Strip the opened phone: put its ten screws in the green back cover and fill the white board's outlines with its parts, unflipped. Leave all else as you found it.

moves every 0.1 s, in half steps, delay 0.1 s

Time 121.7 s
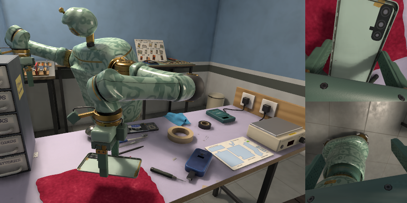C520 R351563468500600500425500566110e310521525 L478586355501600500512500599077e536539398

B472507567
B470507570
B470506570
B471506567
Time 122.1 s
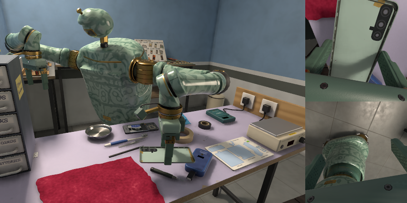C520 R373563456500600500413500550110e321521504 L519586371500600500492500600077e568539424

B475506560
B479505549
B484504537
L499498501500500500500 B491502522
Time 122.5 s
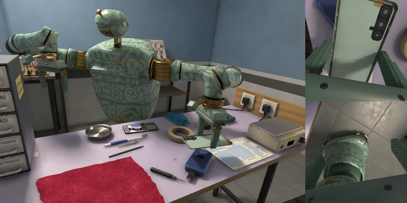C520 R394563449500600500406500533110e334521487 L553586392500600500474500596077e591539454

hold
hold
hold
hold
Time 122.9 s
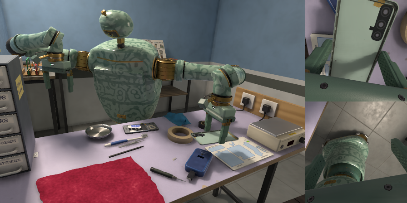C520 R398563448500600500404500529110e337521484 L560586397500600500470500595077e595539460

hold
hold
L518506505500496500500
L538512509500492500500
